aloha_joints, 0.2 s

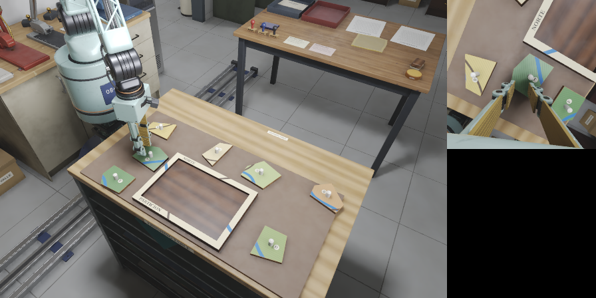R joints 23 36 119 0 26 -46, 636 -261 51, 0 0 -100, 39 -92 0, 40. Torso joints 103. Base. Camera 1345 -771 882, -39 58 -72, 82 57 1
[0.404, 0.622, 2.070, -0.009, 0.450, -0.797, 0.22, 0.103, 0.000, 0.000, 0.000]

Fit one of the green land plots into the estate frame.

[0.404, 0.594, 2.061, -0.008, 0.486, -0.797, 0.22, 0.103, 0.000, 0.000, 0.000]
